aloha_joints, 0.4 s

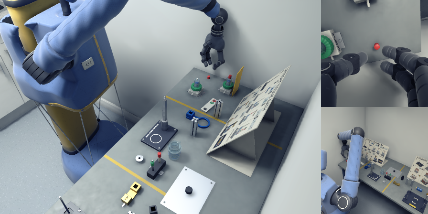R joints 136 -13 -125 87 -45 47 41, 687 294 101, -1 0 -100, -90 43 1, 23, tips 0 -24 176, 15 22 178, -15 22 178. Torso joints 457. Base. Camera 956 -851 899, -32 64 -70, 90 44 -1
[2.367, -0.231, -2.175, 1.514, -0.777, 0.820, 0.709, 0.15, 0.000, -0.024, 0.176, 0.015, 0.022, 0.178, -0.015, 0.022, 0.178, 0.457, 0.000, 0.000, 0.000]

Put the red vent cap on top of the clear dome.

[2.328, -0.238, -2.174, 1.516, -0.786, 0.780, 0.604, 0.16, 0.000, -0.024, 0.177, 0.015, 0.023, 0.178, -0.015, 0.023, 0.178, 0.457, 0.000, 0.000, 0.000]
